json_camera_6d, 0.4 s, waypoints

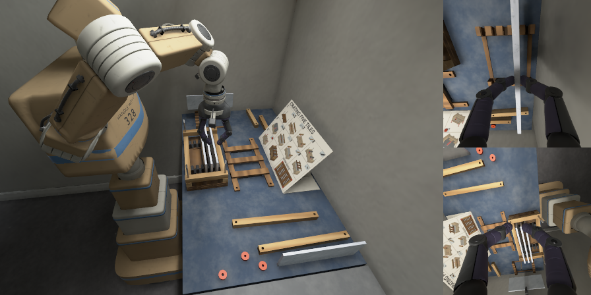R -23 -21 657, -2 74 67, -100 -7 5, 15, tips 0 -16 146, 0 16 147. L -76 -341 1318, -2 74 68, -15 -67 73, 3, tips 0 11 145, 0 -9 146. Base. Camera 821, 2 -74 -68
{"right": {"position": [-0.023, -0.021, 0.657], "rotation": [-0.082, 0.671, -0.737, -0.996, -0.072, 0.046], "gripper": 0.015, "thumb": [0.000, -0.016, 0.146], "index": [0.000, 0.016, 0.147]}, "left": {"position": [-0.076, -0.341, 1.318], "rotation": [-0.989, 0.088, -0.123, -0.150, -0.670, 0.727], "gripper": 0.003, "thumb": [0.000, 0.011, 0.145], "index": [0.000, -0.009, 0.146]}, "base": [0.000, 0.000, 0.000]}

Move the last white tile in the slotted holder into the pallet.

{"right": {"position": [-0.023, -0.021, 0.656], "rotation": [-0.083, 0.671, -0.737, -0.996, -0.072, 0.046], "gripper": 0.015, "thumb": [0.000, -0.016, 0.146], "index": [0.000, 0.016, 0.147]}, "left": {"position": [-0.074, -0.411, 1.244], "rotation": [-0.992, 0.068, -0.104, -0.123, -0.669, 0.733], "gripper": 0.000, "thumb": [0.000, -0.014, 0.130], "index": [0.000, 0.026, 0.122]}, "base": [0.000, 0.000, -0.001]}
